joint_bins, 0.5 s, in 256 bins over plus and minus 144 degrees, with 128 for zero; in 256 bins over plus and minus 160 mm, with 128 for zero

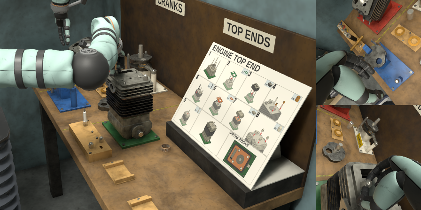R joints 85 47 -67 98 91 -71 49, 545 -36 992, -1 -1 -100, 74 67 -2, 3, tips 15 27 90, 16 50 91, 6 37 57. L joints 119 73 -104 112 -107 104 -67, 455 230 1047, -1 -42 -91, 0 -91 42, 32, tips 13 -16 105, 20 -61 105, 5 -62 105. Torso joints 239. Base. Camera 96 -1165 1477, 42 79 -44, 89 -46 2

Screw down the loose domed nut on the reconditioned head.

142 118 114 125 135 96 202 0 128 129 128 128 128 128 128 128 126 128 128 128 128 128 128 128 103 128 128 128 128 128 128 128 128 128 127 128 128 128
